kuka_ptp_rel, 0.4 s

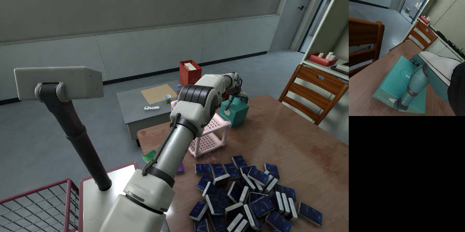R joints -41 68 -10 42 -14 38 39, 992 412 858, 0 0 -100, 98 18 0, 96, tips 16 -20 118, 21 108 122, 4 103 125, -12 107 121. Camera 366 -182 1451, 29 71 -65, 92 -39 -1

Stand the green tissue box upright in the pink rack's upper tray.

PTP_REL {A1 -0.03, A2 -0.40, A3 -0.02, A4 0.53, A5 -0.02, A6 -0.14, A7 0.00}
GRIP(92.7)
SET_thumb({thumb_x -1.1, thumb_y 8.0, thumb_z 2.4})
SET_index({index_x 0.2, index_y -6.5, index_z 2.2})
SET_middle({middle_x 0.8, middle_y -4.7, middle_z -0.3})
SET_ring({ring_x 0.1, ring_y -4.1, ring_z 0.9})
